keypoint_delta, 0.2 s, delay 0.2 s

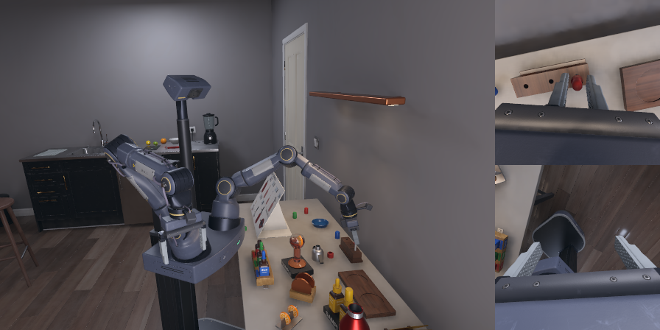R -206 479 806, 0 100 0, -81 0 -58, 110. L 467 704 1238, 26 97 -5, -20 0 -98, 26. Base. Camera 808, -1 26 97, 100 4 0

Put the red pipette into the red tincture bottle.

R500500500 L500500500502499506499499494 B500500500
